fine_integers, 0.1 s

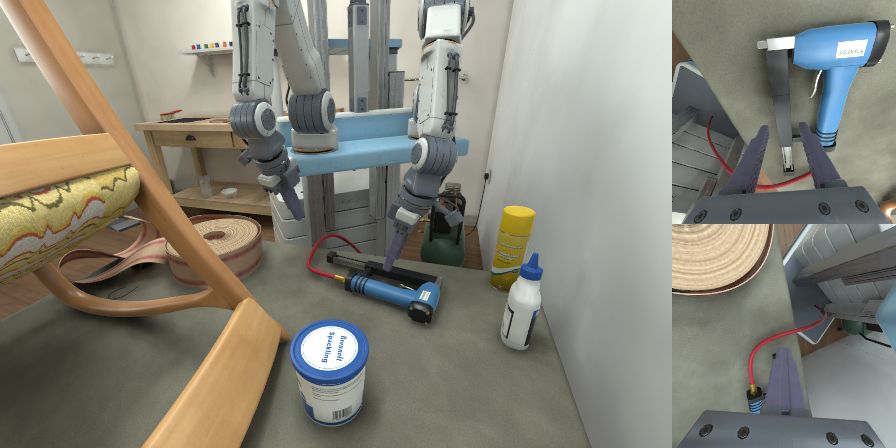R 449 -280 136, -25 32 -91, -49 77 40, 0. L 595 -108 53, -21 -19 -96, 67 -74 0, 44. Camera 1127 -414 417, -86 29 -41, 33 94 -4
44870,-28028,13568,8277,-28145,-5771,0,59453,-10840,5278,28116,10824,-4087,4408

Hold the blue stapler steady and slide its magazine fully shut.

45404,-24751,7952,10068,-26960,-7042,20,60272,-10189,2624,28333,10786,-3759,4408
